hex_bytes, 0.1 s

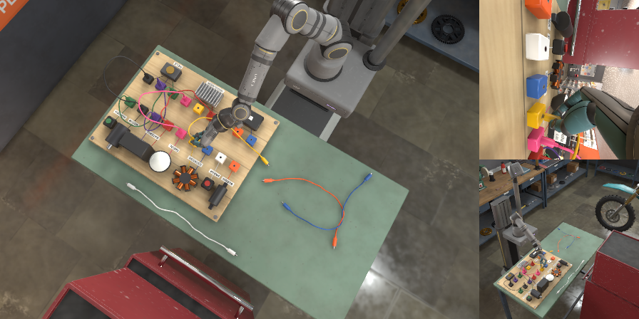R -156 1111 349, -72 66 22, -36 -9 -93, 0, tips 12 33 104, 13 51 107, 5 38 53. Base. Camera 1159, 0 97 24, 100 0 0

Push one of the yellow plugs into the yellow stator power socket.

80C7F480289E7F68AEFFF800800800800800800800800800800800800
